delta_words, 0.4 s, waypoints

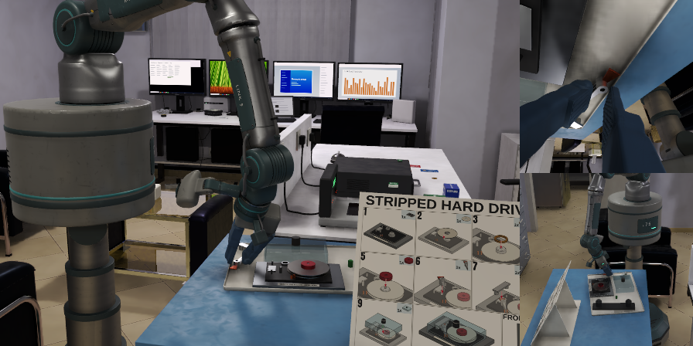R -52 422 1085, -27 87 42, -96 -24 -12, 18. Base. Camera 450, 0 22 98, 100 -1 0

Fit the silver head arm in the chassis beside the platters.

R right 2 down 6 cw 1 B500500500
